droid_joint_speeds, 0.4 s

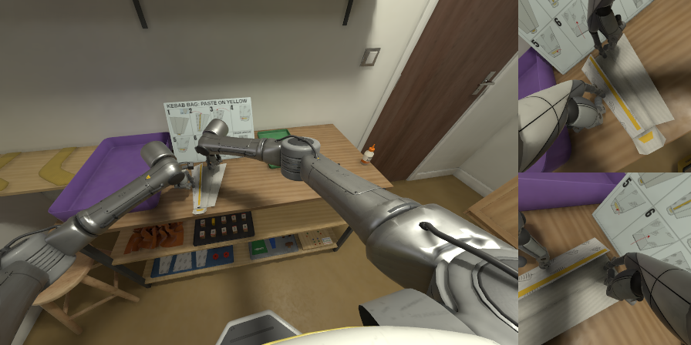R joints 75 14 -72 56 66 -66 37, 759 33 31, -29 -10 -95, 88 35 -31, 0, tips 27 85 101, 31 119 131, 5 43 70, -11 41 63. L joints 47 39 -48 103 47 -91 56, 638 164 40, -34 2 -94, -94 6 34, 0, tips 27 -84 102, 31 -119 131, 5 -43 69, -10 -41 64. Torso joints 700. Base. Head -14 44. Camera 133 -19 603, 70 -17 -70, -24 -97 0

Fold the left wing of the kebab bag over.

[0.00, -0.01, 0.00, -0.02, 0.00, 0.00, -0.01, 1.00, 0.000, 0.000, 0.000, 0.000, 0.000, 0.000, 0.000, 0.000, 0.000, 0.000, 0.000, 0.000, -0.05, -0.01, -0.03, -0.01, -0.05, 0.05, 0.00, 1.00, 0.000, 0.000, 0.000, 0.000, 0.000, 0.000, 0.000, 0.000, 0.000, 0.000, 0.000, 0.000, 0.000, 0.000, 0.000, 0.000, 0.00, 0.00]
